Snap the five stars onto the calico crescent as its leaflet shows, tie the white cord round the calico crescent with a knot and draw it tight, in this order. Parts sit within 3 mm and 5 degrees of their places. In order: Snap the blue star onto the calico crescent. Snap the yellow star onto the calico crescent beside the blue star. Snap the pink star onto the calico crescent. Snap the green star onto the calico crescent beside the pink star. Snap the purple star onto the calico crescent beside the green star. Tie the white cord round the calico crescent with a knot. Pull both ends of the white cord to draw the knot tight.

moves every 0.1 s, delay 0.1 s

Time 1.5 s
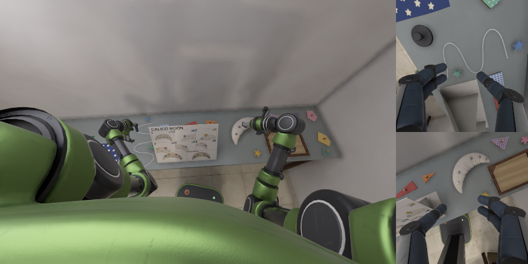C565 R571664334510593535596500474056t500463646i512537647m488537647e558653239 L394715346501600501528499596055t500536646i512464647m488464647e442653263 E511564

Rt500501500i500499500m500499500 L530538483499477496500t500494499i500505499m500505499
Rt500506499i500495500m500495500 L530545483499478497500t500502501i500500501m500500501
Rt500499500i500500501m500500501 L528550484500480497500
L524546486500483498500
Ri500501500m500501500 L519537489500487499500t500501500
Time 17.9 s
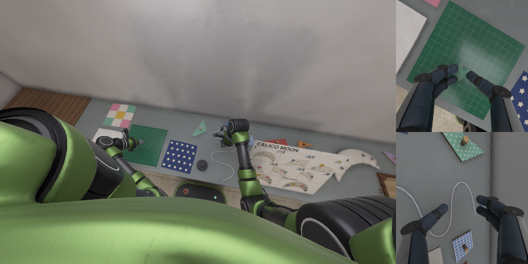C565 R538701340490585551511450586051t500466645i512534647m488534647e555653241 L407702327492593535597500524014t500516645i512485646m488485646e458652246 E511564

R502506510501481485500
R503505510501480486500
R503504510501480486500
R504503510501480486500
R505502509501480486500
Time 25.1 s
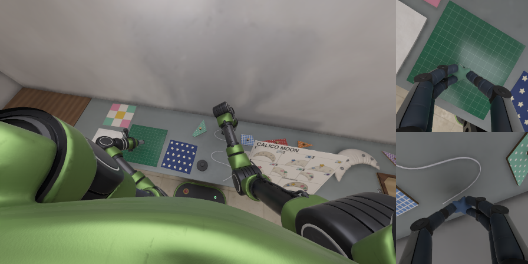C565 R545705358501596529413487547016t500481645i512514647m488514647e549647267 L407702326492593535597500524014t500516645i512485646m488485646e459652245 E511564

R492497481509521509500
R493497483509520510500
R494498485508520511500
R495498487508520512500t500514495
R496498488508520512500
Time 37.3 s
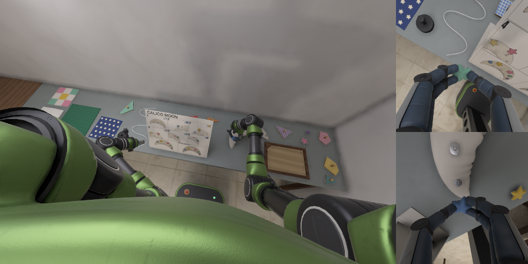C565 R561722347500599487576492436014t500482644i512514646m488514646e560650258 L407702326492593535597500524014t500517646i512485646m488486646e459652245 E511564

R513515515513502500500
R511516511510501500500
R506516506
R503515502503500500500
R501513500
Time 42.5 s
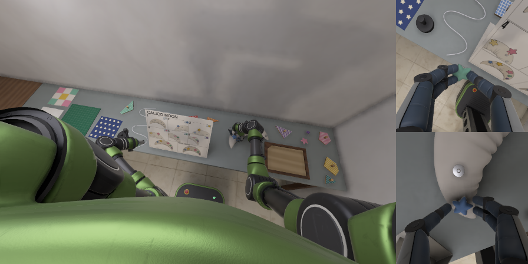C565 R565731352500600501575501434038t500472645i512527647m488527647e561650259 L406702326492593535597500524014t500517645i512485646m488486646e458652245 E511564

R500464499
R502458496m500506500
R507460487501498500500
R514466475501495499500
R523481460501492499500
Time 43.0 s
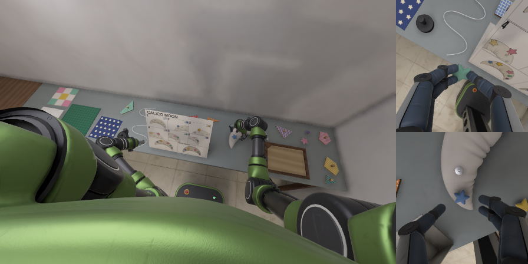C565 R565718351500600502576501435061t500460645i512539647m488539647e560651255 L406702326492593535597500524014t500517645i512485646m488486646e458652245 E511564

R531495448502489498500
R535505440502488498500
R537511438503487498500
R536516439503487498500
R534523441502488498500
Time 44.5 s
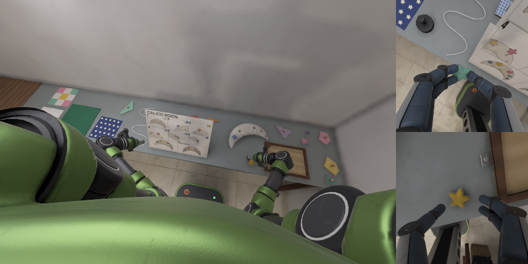C565 R592731307503599510593501462062t500460645i512539647m488539647e553653231 L406702327491593535597500524014t500517645i512485646m488486646e458652246 E511564

R497510504
R497516505500499500500
R498518503
R499519501
R499517499
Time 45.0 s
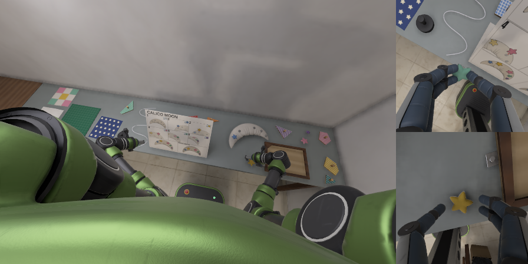C565 R592736308503599510593501463062t500460645i512539647m488539647e554653233 L406702327491593535597500524014t500517645i512485646m488486646e458652246 E511564

R500511499
hold
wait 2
Rt500504500i500496500m500496500
Rt500505500i500495500m500495500
Rt500505500i500495500m500495500
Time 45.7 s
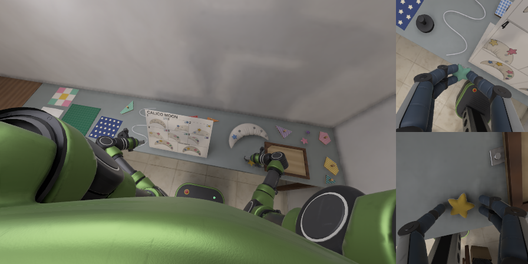C565 R591740308503599510593501463061t500461645i512538647m488538647e555653234 L406702327491593535597500524014t500517645i512485646m488486646e458652246 E511564

Rt500505500i500495500m500495500
Rt500505500i500495500m500495500
Rt500505500i500495500m500495500
Rt500505500i500494500m500495500
Rt500505500i500494500m500495500
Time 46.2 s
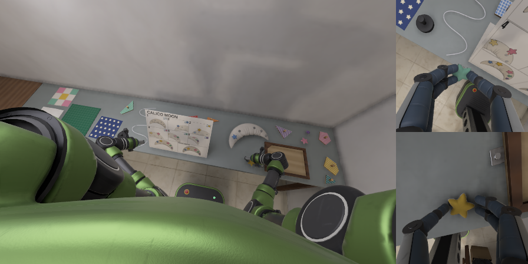C565 R591740308503599510593501463045t500469645i512531647m488531647e555653234 L406702327491593535597500524014t500517645i512485646m488486646e458652246 E511564

Rt500505500i500494500m500495500
Rt500505500i500494500m500495500
Rt500505500i500494500m500495500
Rt500505500i500494500m500495500
Rt500499500i500494500m500494500
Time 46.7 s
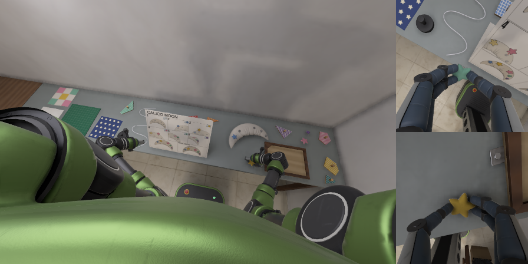C565 R591740308503599510593501463031t500475646i512523647m488524647e555653234 L406702327491593535597500524014t500517645i512485646m488486646e458652246 E511564

Ri500493500m500494500
Ri500493499m500493499
Ri500493499m500493499
Ri500492499m500493499
Rm500493499
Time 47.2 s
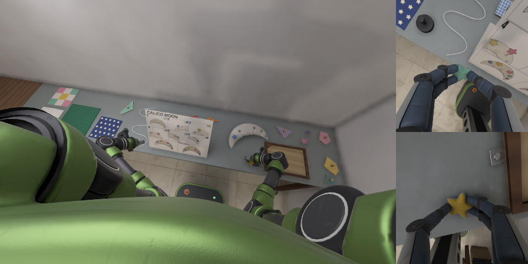C565 R592740308503599510593501463029t500472646i512517647m488519647e555653234 L406702327491593535597500524014t500517645i512485646m488486646e458652246 E511564

Rt500502499i500492499m500493499
Rt500502499i500492499m500493499
Rt500502499i500492498m500493499
Rt500501499i500491498m500493499
Rt500501500m500492499
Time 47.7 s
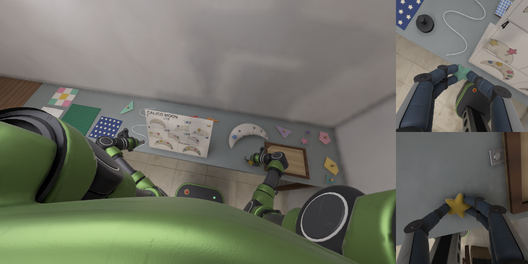C565 R592740308503599510593501463028t500469646i512513648m488515648e555653234 L406702327491593535597500524014t500517645i512485646m488486646e458652246 E511564

Rt500501500i500492499m500492499 Lt500485494m500509497
Rt500501500m500492499
Ri500496498m500494498
Rt500508498i500493496m500493497
hold
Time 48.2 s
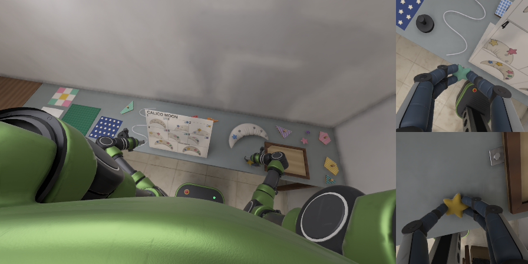C565 R592740308503599510593501463028t500465646i512508648m488511648e555653234 L406702327491593535597500524014t500516645i512485646m488485646e458652246 E511564

hold
R500490499i500494498
R500478499
R500463500
R499452502500501499500
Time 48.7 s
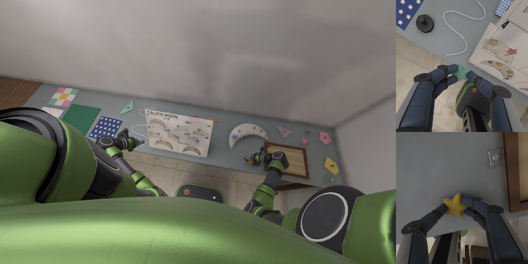C565 R591737308503599510593501463026t500466646i512508647m488510647e555653233 L406702327491593535597500524014t500516645i512485646m488485646e458652246 E511564

R494448510500502499500
R490450521500504498500
R483461537500507498500
R478472550500509497500
R473482559500510497500
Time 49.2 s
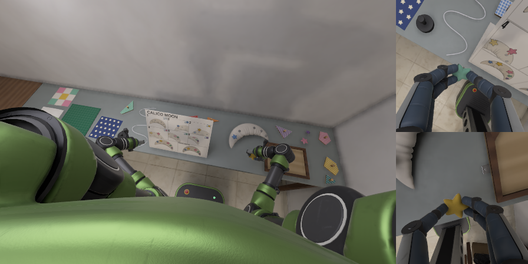C565 R589719314506599510591498459026t500466646i512508647m488510647e554653231 L407702327491593535597500524014t500516645i512485646m488485646e458652246 E511564

R471488562500511496500
R470494563501511496500
R471499563501512496500
R472505561501511496500
R474510557501510496500
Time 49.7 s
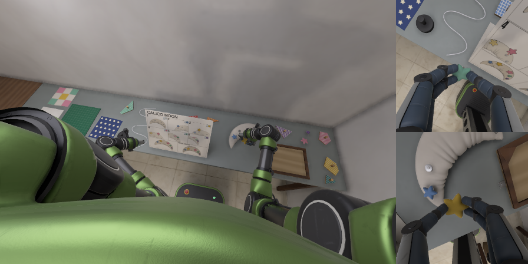C565 R578714339513599507584493446026t500466646i512508647m488510647e559653243 L406702327491593535597500524014t500516645i512485646m488485646e458652245 E511564

R478511547501508497500
R484509535501506498500
R491505520
hold
hold
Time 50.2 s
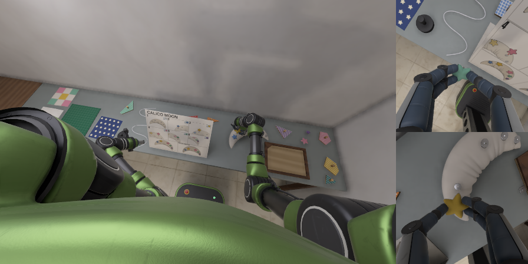C565 R570718357518598506577490437026t500466646i512508647m488510647e560650258 L406702326491593535597500524014t500516645i512485646m488485646e458652245 E511564

R500499499501500500500
hold
hold
R508504503502505502500
R515508506504510505500
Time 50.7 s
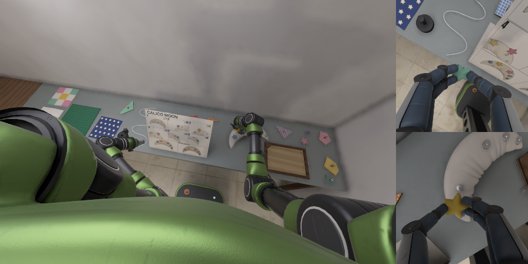C565 R569718358518598506577490437026t500466646i512508647m488510647e560650259 L406702326492593535597500524014t500516645i512485646m488485646e458652245 E511564

R521512508506514507500
R522514508506515507500
R516515506504512505500
R510515503
R503514500
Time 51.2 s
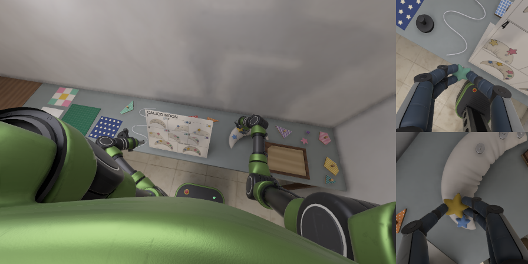C565 R576722361512599510566500425026t500466646i512508647m488510647e562649260 L406702326492593535597500524014t500516645i512485646m488485646e458652245 E511564

R501513499
R500511499501500500500
R500511499
R500511499
R501513498
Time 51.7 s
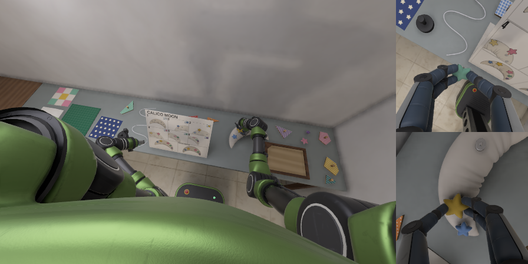C565 R577727362511599511564502423025t500466645i512507647m488510647e563649261 L407702326492593535597500524014t500516645i512485646m488485646e459652245 E511564

R501513498
R501512497
hold
Rt500507499i500496499m500498499
Rt500506499i500496499m500498500
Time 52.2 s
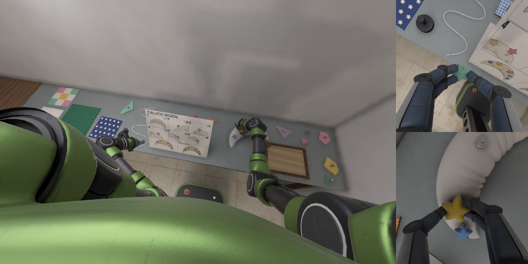C565 R577730362511599511564502423016t500471645i512503645m488504645e563649263 L407702327492593535597500524014t500516645i512485646m488485646e459652246 E511564

Rt500507499i500495499m500497500
R500501499i500494498m500496499
R500496499t500508498i500493498m500495498
R500490498t500506499i500496499m500497499
R500484498t500506499i500497500m500497500
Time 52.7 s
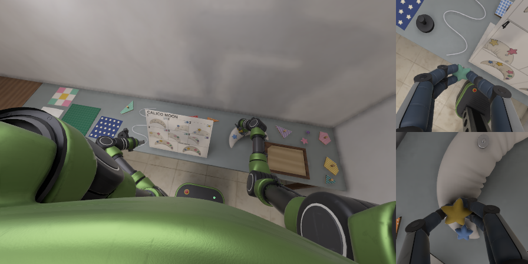C565 R577730362511599511564502423007t500476644i512499644m488501644e563649262 L407702327492593535597500524014t500516645i512485646m488485646e459652246 E511564

R500484498t500505499i500497499m500495499
Rt500506498i500495498m500493498
Rt500506499i500494498m500493498
Rt500507498i500494498
R500499500t500507498i500495498m500495498
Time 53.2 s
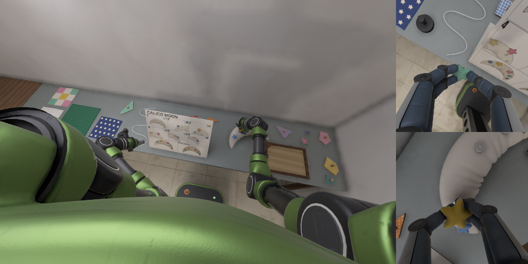C565 R577725361511599511564501423000t500482643i512495643m488496643e562649260 L406702326492593535597500524014t500516645i512485646m488485646e458652246 E511564

Rt500507498i500498499m500498499
R500497499t500507497i500499498m500498498
R500490499t500496503i500511504m500510504
R499483498t500498504
R495478492
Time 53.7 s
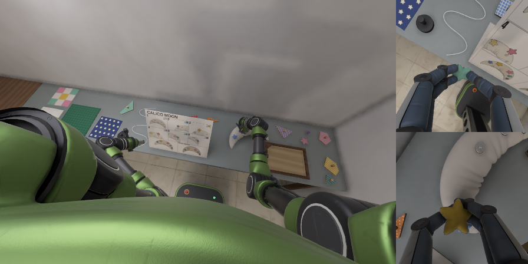C565 R577725361511599511564501423000t500486642i512496643m488496643e562649260 L406702326491593535597500524014t500516645i512485646m488485646e458652245 E511564

R490478486t500502501
R487484481t500505500
R486491481t500505500
R490497486t500505500
Rt500504499i500497499m500498499
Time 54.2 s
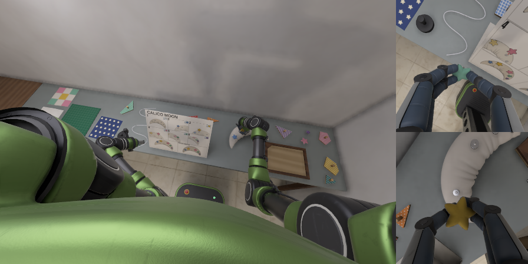C565 R573717357511599511564502423000t500487646i512504647m488504646e560651253 L406702326492593535597500524014t500516645i512485646m488485646e458652245 E511564

Rt500514492i500488494m500488494
Rt500524486i500480489m500480490
Rt500525484i500478487m500479488
hold
R500496496500499500500t500516490i500487492m500488492
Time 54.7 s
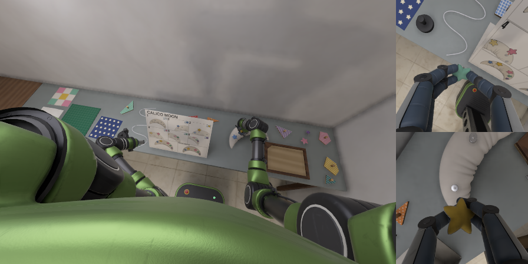C565 R572717355511599511564501423000t500496641i512499644m488498644e559651251 L406702326491593535597500524014t500516645i512485646m488485646e458652245 E511564

R499490492501496499500t500495500i500509500m500509500
R498483486503491498500t500474504i500526503m500533503
R498477478504486497500t500467505i500539503m500538503
R497474472505482496500t500469504
R497473469506480496500t500483501m500517500
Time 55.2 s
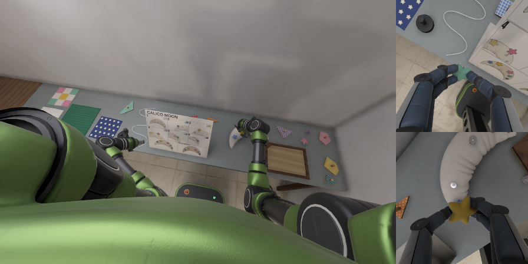C565 R572713351512598514570502428027t500477644i512519646m488522646e559652247 L406702326492593535597500524014t500516645i512485646m488485646e458652245 E511564

R496472468506479495500
R497473468506479496500
R497473468506479495500
R497473468506479496500i500501500
R497474470505480496500
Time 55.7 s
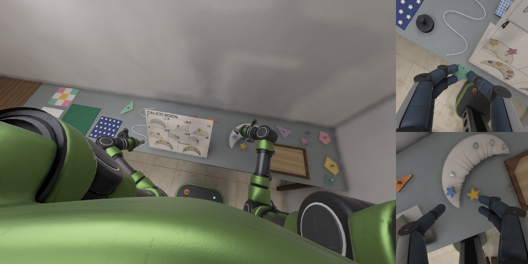C565 R570702339512596526587502452061t500460645i512538647m488539646e556653233 L407702327492593535597500524014t500516645i512485646m488485646e458652246 E511564

R497478473504483496500
R498484480503488497500
hold
R500496495
R500498498500499500500
